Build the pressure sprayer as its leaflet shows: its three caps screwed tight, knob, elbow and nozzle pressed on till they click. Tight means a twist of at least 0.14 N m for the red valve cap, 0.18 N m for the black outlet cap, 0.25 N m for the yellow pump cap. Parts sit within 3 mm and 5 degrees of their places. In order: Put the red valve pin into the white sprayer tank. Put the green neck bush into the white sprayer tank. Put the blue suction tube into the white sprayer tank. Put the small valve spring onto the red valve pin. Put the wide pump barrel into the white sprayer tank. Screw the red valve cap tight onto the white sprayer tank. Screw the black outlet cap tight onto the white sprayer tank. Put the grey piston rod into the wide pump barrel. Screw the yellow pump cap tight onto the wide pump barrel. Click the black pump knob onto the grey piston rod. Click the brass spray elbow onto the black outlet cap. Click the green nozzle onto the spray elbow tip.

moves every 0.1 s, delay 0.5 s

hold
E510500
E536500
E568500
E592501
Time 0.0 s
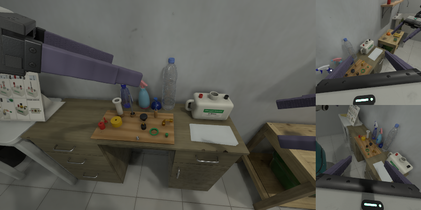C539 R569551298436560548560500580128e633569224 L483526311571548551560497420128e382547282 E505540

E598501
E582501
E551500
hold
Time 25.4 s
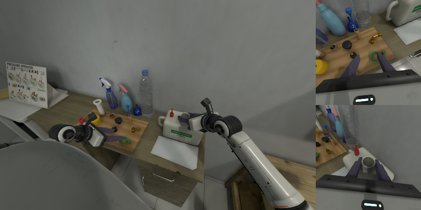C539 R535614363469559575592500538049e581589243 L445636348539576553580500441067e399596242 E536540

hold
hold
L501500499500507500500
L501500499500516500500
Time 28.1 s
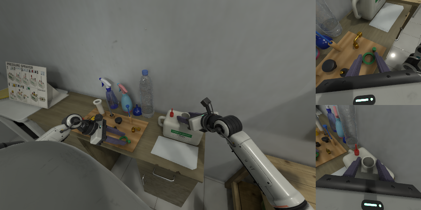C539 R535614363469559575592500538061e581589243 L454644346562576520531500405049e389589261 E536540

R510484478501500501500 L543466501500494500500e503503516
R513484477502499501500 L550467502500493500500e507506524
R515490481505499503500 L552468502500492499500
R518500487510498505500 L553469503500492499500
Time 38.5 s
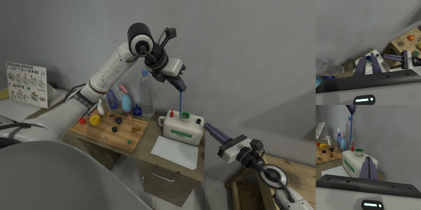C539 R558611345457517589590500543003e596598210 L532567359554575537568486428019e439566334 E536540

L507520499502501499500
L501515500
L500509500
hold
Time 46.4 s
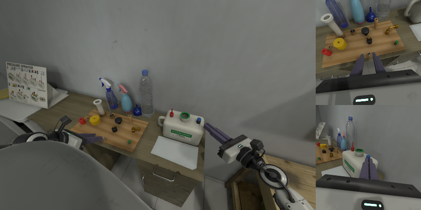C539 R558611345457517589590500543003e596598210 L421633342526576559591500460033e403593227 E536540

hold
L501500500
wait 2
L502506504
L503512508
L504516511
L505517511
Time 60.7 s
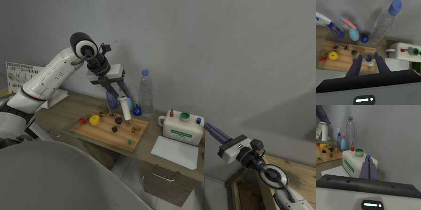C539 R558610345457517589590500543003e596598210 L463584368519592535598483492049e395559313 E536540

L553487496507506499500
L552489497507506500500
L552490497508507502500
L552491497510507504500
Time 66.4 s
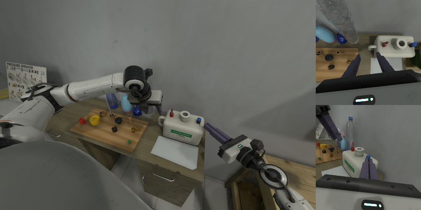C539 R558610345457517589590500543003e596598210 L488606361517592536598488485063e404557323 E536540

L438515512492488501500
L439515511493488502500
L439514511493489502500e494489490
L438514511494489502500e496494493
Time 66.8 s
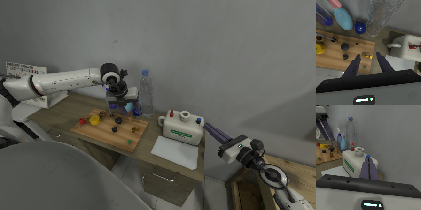C539 R558610345457517589590500543003e596598210 L461613365511597523599488505063e389542311 E536540

L438514511494488502500
L438514510495489502500
L438513510496489502500
L438512510496489502500
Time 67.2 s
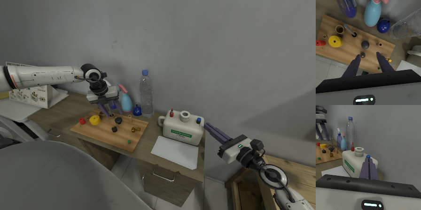C539 R558610345457517589590500543003e596598210 L433619370506599513597491524063e385533304 E536540

L440512509496490502500
L448511508497491502500
L458508507499492502500
L472505504499495502500
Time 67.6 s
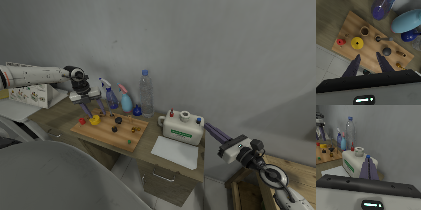C539 R558610345457517589590500543003e596598210 L405625375503600505591495541063e384532303 E536540

L484503502499497501500
L493502501
hold
hold
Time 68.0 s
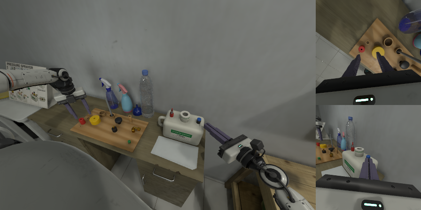C540 R558610345457517589590500543003e596598210 L382630378501600501585499553063e386537307 E536540

hold
R491501502499502500500 L499509501501500501484
R482501504499504499500 L499518501
R476500505500506499500e479515503 L500519500500500500500
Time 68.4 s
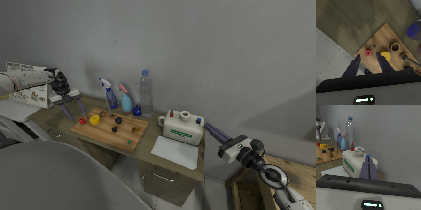C539 R558610345457517589590500543003e596598210 L378631379501600500583500556063e387540308 E536540

R474500505500506500500e455532500 L500516500
R477501505499507500500e443535499 L500514500
R480502507499507500500e444527502 L501513500
R481505509499506500500 L500510500
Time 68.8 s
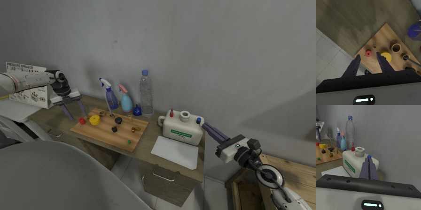C539 R554611345460518590591500540003e597597211 L378635379500600501583500556059e388541309 E536540

R485507509499504499500 L500507500
R492506508 L500504500
R497504505500501500500
hold
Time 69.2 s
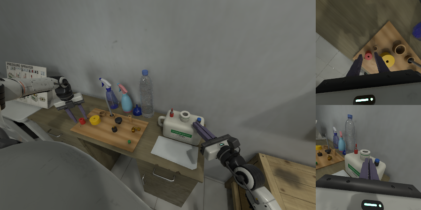C539 R545611348468519593595500533003e581608211 L378640379500600500583500556047e389543310 E536540

hold
hold
L500499500500500500460
L500500500500500500460
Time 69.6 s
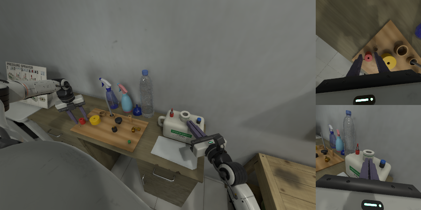C539 R539613351473520594596500528003e566613214 L378643379500600500583500556047e389545311 E536540

L500500500500500500460
L500500500500500500460
L500500500500500500490
L500500500500500500490
L500495500500500500490
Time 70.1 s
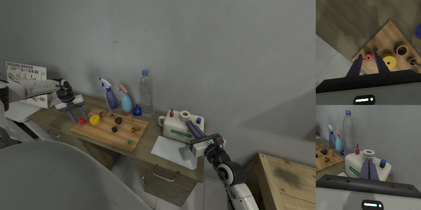C539 R539613351473520594596500528003e566613214 L378643379500600500583500556043e389545311 E536540

R500502500 L501486500
R500503500501501500500 L510476499501497500500
R500503500 L527471498502491499500
L542470496502487498500
R500502500 L551472495502485497500
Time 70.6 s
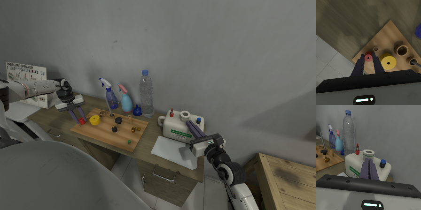C539 R539613351473520594596500528003e566613214 L378643379500600500583500556029e389545311 E536540

R500503500 L555475494503485496500
L557478492503485496500
L558480491502486496500e498499497
L558482490502487497500
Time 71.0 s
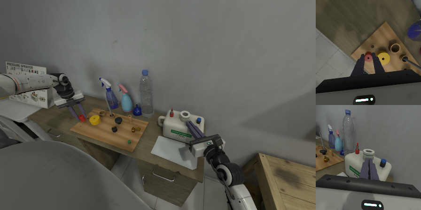C539 R539614351474519595596500527003e565613214 L386632378500600503578498563029e386535306 E536540

L558484490502487497500
L558485490501488497500
L559486490501488497500
L559487491501489498500
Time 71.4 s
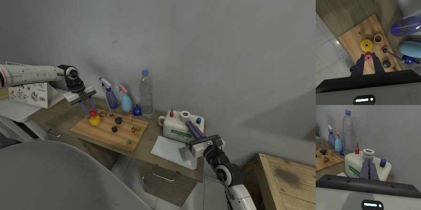C539 R539614352474518595596500527003e565613214 L410621375503600508561492579029e384531303 E536540

L558487491500489498500
L558487492499489498500
L559488493499490499500
L560488493499490499500
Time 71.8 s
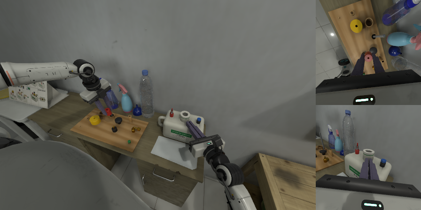C539 R539614352474518595596500527003e565613214 L436614371505599512545487588029e386536307 E536540

L559488495498490500500e553525531
L558487496497490500500e559516529
L559486497496490500500e561504526
L559486499496489501500e559488523
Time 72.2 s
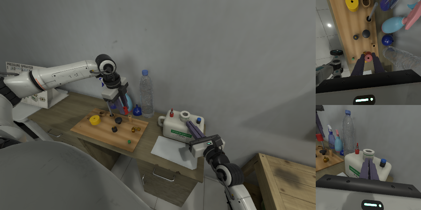C539 R539614351474518595596500527003e565613214 L462608367505599513529486595029e399552320 E536540

R500503499 L558485501495489501500e557475519
L556484503495490501500e556471513
L546491503496492501500e547480506
L528508502497495500500e528496501
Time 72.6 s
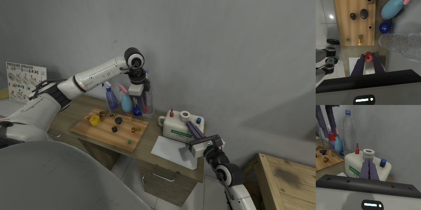C539 R539614351474518595596500527003e565613214 L489602365504599510514490599029e424560333 E536540

L513518502499497499500e509505499
L504515502500499499500
L501508500
L500504500
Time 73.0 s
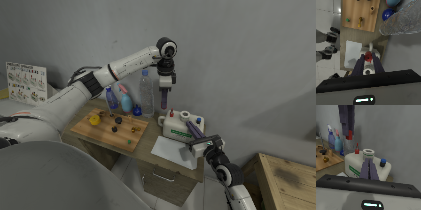C539 R539614351474518595596500527003e565613213 L514595366499600502498498600029e449549339 E536540

hold
hold
hold
R500504500 L499501501
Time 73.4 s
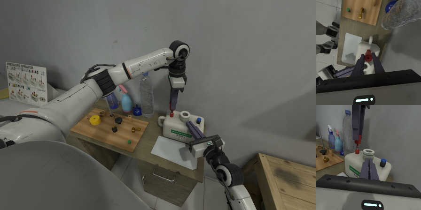C539 R539615351474518595596500527003e565613213 L519601366499600500494500600029e452551339 E536540

R500505500 L499503501
L499507501
R500506499 L500510501
R500507499 L500512500
R500508499 L500513500
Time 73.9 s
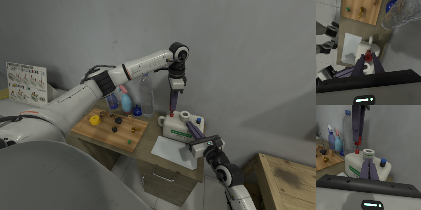C539 R539615351474518595596500527003e565613214 L519601366499600500494500600029e452551339 E536540

L500512500
L500511501
L500507501
hold
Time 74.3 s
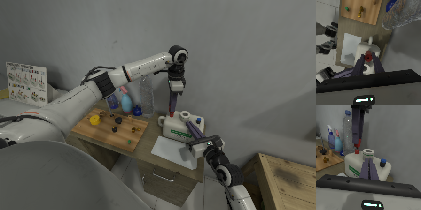C539 R539615352474517595596500527003e566613213 L519605367499600500494500600029e451553338 E536540

L499502500
hold
L499502500499504501500
R500509500 L499502500499522501500
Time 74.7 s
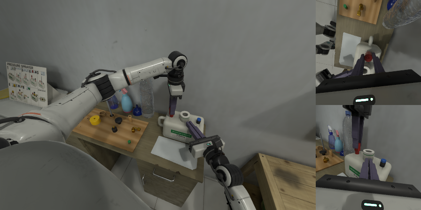C539 R539615352474517595596500527003e566613213 L519609367500600500494500600029e451555338 E536540

L499502501500543501500
R500510499 L499502501500552501500
R500511499 L499502500500553501500
L499502500500554501500
L499503501500554501500
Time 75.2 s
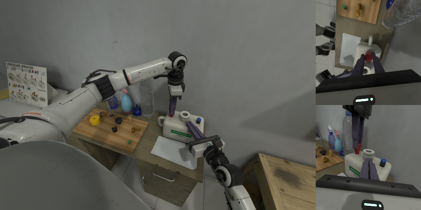C539 R539615352474516595596500527003e566613214 L519609367500600500509500600029e451554338 E536540

R501511499 L499503501500553501500
L499502500500554501500
L499502500500554501500
L499503500500554501500
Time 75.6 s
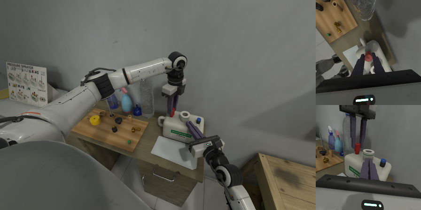C539 R539615352474516595596500527003e566613214 L519609367500600501578499562029e450553339 E536540

L499503500500554501500
L499503500500553501500
L499503501500553501500
L499503501500554501500
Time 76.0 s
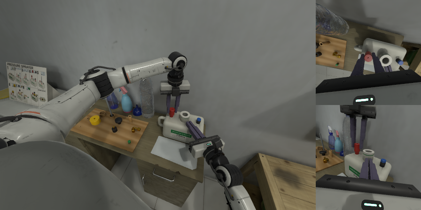C539 R539615352474516595596500527003e566613214 L519609367500600501599500485029e450551339 E536540

L499503500500554500500
L499503500500554500500
L499503500500554500500
L499503500500553500500
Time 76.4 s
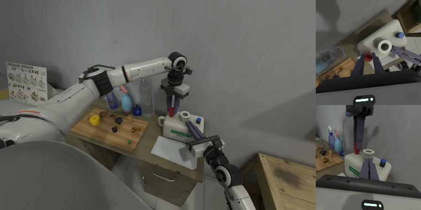C539 R539615352474516595596500527003e566613214 L520610367501600500557500418029e450550339 E536540

L499503500500553500500
L499503501500554500500
L499503501500554500500
L498502501501554500500
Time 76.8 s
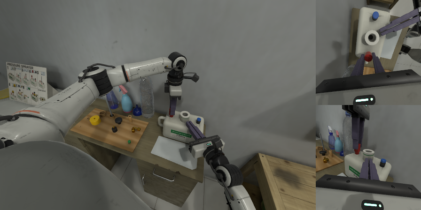C539 R539615352474516595596500527003e566613214 L520610367501600500478500402029e450549339 E536540

L498502501500554500500
L499502501500553500500
L499502501500553500500
L499502501500554500500
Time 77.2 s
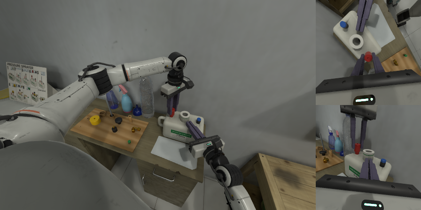C539 R539615352474516595596500527003e566613214 L519610367501600499414500449029e450549339 E536540

L499502501500554500500
L499502501500550500500
L500502501500531500500
hold
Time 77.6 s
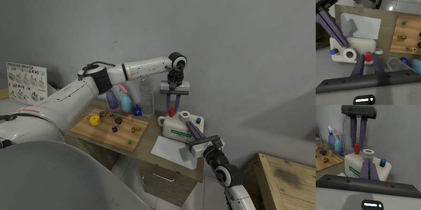C539 R539615352474516595596500527003e566613214 L519610366500600499404500528029e450548339 E536540

hold
hold
L500502501500500500510
hold
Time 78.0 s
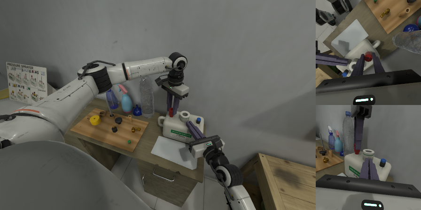C539 R539615352474516595596500527003e566613214 L519610367499600500441500581029e450547339 E536540

hold
hold
L500500500500488500500
L500499500500466500500
L501499500500451500500
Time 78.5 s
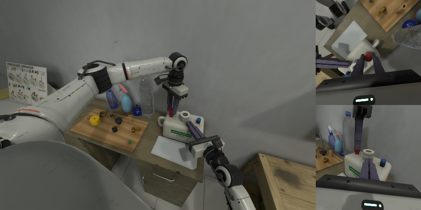C539 R539615352474516595596500527003e566613214 L519610367499600500444500583039e450547339 E536540

L501500501500447500500
L501500501500447500500
L501500500500447499500
L501501500500447499500
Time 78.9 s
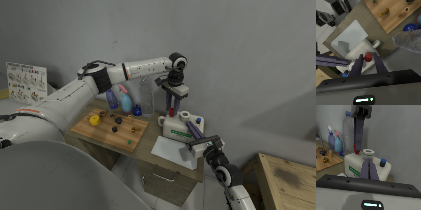C539 R539615352474516595596500527003e566613214 L519610367499600500426500567039e450547339 E536540

L500501501500447500500
L500501501500447500500
L500501501500447500500
L500501501500447500500
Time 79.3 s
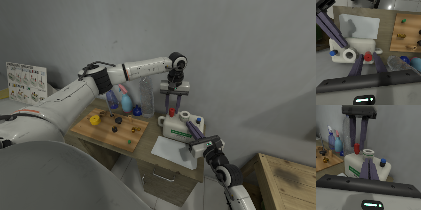C539 R539615352474516595596500527003e566613214 L519610366500600500400500492039e450548339 E536540

L501500501500447500500
L501500501500448500500
L500501501500448500500
L500501501500447500500
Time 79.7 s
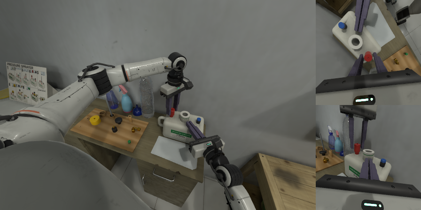C539 R539615352474516595596500527003e566613214 L519610367501600500430500428039e449549339 E536540

L500501500500447500500e499499500
L500501500500447500500
L500500501500447500500
L500501501500447500500
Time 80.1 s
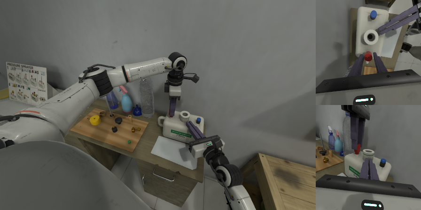C539 R539615352474516595596500527003e566613214 L519610367500600500504500400039e450550339 E536540

L500501501500447500500
L500501501500447500500
L500500501500447500500
L500500500500447500500
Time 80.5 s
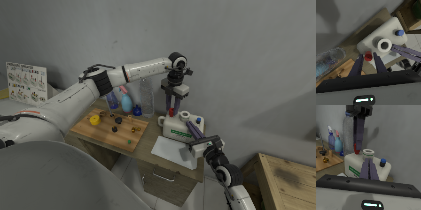C539 R539615352474516595596500527003e566613214 L519610367500600501582500443039e450551339 E536540

L500501500500447500500
L500501500500447500500
L500501501500447501500
L500501501500459501500
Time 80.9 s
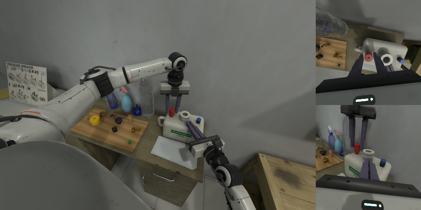C539 R539615352474516595596500527003e566613214 L519610367500600500598500521039e450552339 E536540

L500501501500481500500
L500501500
hold
hold
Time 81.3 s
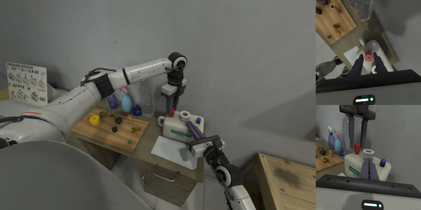C539 R539615352474516595596500527003e566613214 L519610367499600500552500586039e451554338 E536540

hold
hold
L501501501
hold
L500501501
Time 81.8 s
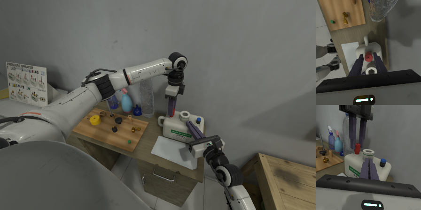C539 R539615352474516595596500527003e566613214 L519610367499600500537500593039e451554338 E536540

L500501501
hold
L500501501500500500461
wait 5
L501501500500503500500
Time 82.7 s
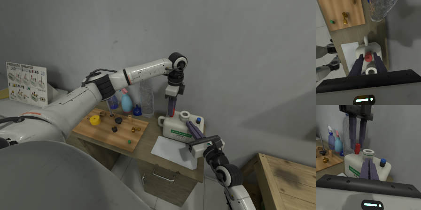C539 R539615352474516595596500527003e566613214 L519610367499600500537500593039e451554338 E536540

L501501501500522500500
L501501501500543500500
L501501501500552500500
L501501500500553500500
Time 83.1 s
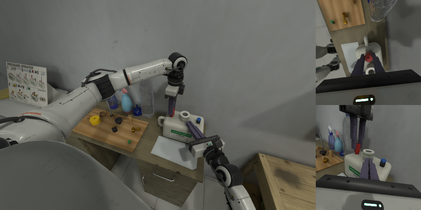C539 R539615352474516595596500527003e566613214 L519610367499600500537500593029e451554338 E536540

L500501500500553500500
L500501500500553501500
L500501500499553501500
L500501500499553501500
